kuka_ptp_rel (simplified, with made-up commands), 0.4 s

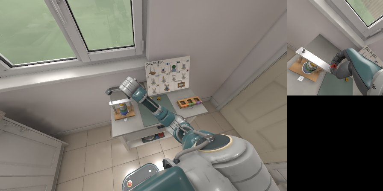R joints 25 20 -25 114 5 -98 38, 543 -130 210, 1 -3 -100, 98 -20 1, 11, tips 16 34 124, 24 58 125, 6 61 125, -10 43 56, -22 42 51. Torso joints 800. Base. Head -26 51. Camera 121 -36 736, 56 -28 -78, -44 -90 0

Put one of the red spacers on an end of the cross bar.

PTP_REL {A1 -2.07, A2 0.25, A3 -0.37, A4 -1.51, A5 -0.94, A6 3.42, A7 0.49}
GRIP(0.0)
